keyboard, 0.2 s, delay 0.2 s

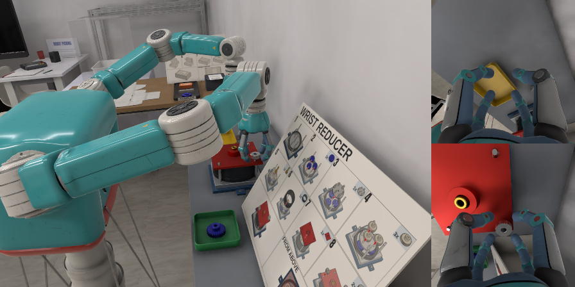R 75 414 783, 0 100 1, 71 1 -71, 44, tips 0 -28 123, 29 0 123, 0 29 123, -29 0 123. L 42 399 1106, 0 100 0, 97 0 26, 44, tips 0 29 123, 28 0 123, 0 -29 124, -29 0 123. Base. Camera 510, -3 43 90, 100 8 0

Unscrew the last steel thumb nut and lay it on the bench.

R> r1 e24 L> x1
